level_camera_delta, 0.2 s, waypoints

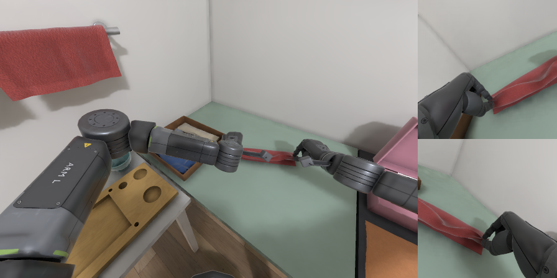R 332 431 370, -7 91 40, 17 -38 91, 0, tips 14 38 124, 17 52 126, 7 45 63, -10 43 56, -22 42 51. L 104 429 413, 15 93 34, -17 37 -91, 0, tips 15 -36 125, 17 -50 125, 7 -45 62, -10 -43 56, -22 -42 51. Base. Head 12 32. Camera 1262, -2 66 75, 100 4 0

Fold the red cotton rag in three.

R499510498510500498501t504522491i503480491m500499501r500500500l501499501 L501511500511499499500t502475490i505522489m500500500r500500500l500500500 B500500500
